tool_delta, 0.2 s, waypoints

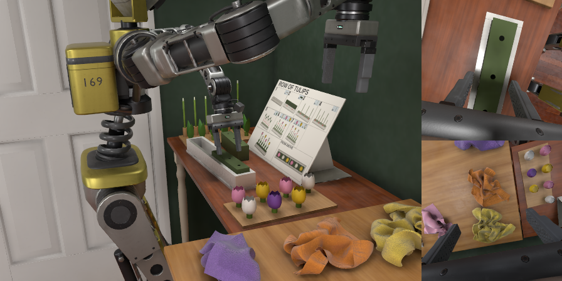R 265 154 837, -8 100 -3, -29 0 96, 110. L 43 447 1287, 10 96 -25, -92 0 -39, 60. Base. Camera 546, -1 31 95, 100 4 0

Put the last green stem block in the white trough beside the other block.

R500500500 L481486474499504502512 B500500500
